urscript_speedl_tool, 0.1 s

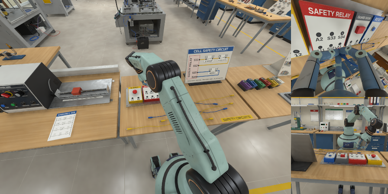R 43 582 531, 50 85 -14, 82 -52 -23, 5, tips 0 -9 142, 11 2 144, -12 3 144. Base. Camera 715, 0 81 58, 100 0 0

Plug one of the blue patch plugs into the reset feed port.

speedl(in_tool([0.066, -0.033, 0.038, -0.49, 0.21, -0.29]), a=5)
rq_move(255)
set_thumb([0.000, 0.000, 0.000])
set_index([0.000, 0.000, 0.000])
set_middle([0.000, 0.000, 0.000])
set_base([0.000, 0.000, 0.00])
